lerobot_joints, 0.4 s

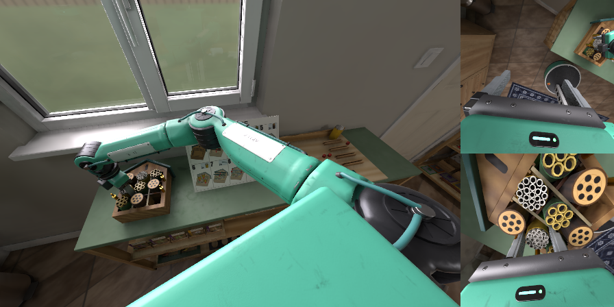R joints 83 -11 -101 60 -91 78 -52, 594 185 93, 0 0 -100, -84 -54 0, 49. L joints -12 119 23 97 119 -94 17, 492 507 442, 0 0 -100, 0 -100 0, 110. Torso joints 647. Base. Head -28 48. Camera 125 -35 656, 59 -32 -74, -48 -88 0
{"right_j1.pos": 83.3, "right_j2.pos": -10.8, "right_j3.pos": -100.8, "right_j4.pos": 59.8, "right_j5.pos": -90.8, "right_j6.pos": 78.1, "right_j7.pos": -51.6, "right_grip.pos": 45, "left_j1.pos": -12.2, "left_j2.pos": 118.8, "left_j3.pos": 22.5, "left_j4.pos": 97.5, "left_j5.pos": 118.9, "left_j6.pos": -94.0, "left_j7.pos": 17.4, "left_grip.pos": 100, "t1.pos": 646.7, "forward.pos": 0.0, "left.pos": 0.0, "turn_left.pos": 0.0, "pan.pos": -28.5, "tilt.pos": 47.8}

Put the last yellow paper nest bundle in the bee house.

{"right_j1.pos": 87.3, "right_j2.pos": -9.1, "right_j3.pos": -98.4, "right_j4.pos": 63.3, "right_j5.pos": -88.6, "right_j6.pos": 81.3, "right_j7.pos": -50.5, "right_grip.pos": 45, "left_j1.pos": -12.1, "left_j2.pos": 118.7, "left_j3.pos": 22.5, "left_j4.pos": 97.6, "left_j5.pos": 118.9, "left_j6.pos": -94.0, "left_j7.pos": 17.4, "left_grip.pos": 100, "t1.pos": 646.8, "forward.pos": 0.1, "left.pos": 0.3, "turn_left.pos": 0.0, "pan.pos": -28.4, "tilt.pos": 47.8}
